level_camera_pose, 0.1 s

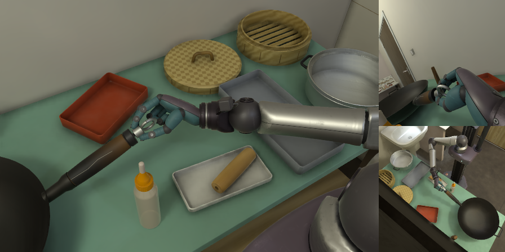R -105 584 522, -80 35 -48, -59 -37 72, 13, tips 13 29 124, 24 58 125, 6 56 125, -10 43 56, -22 42 51. Base. Camera 1620, 0 74 67, 100 -1 0
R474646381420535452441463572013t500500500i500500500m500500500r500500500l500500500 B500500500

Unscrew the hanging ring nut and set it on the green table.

R475645381420534451440457568000t505517495i498491497m500496498l501500501
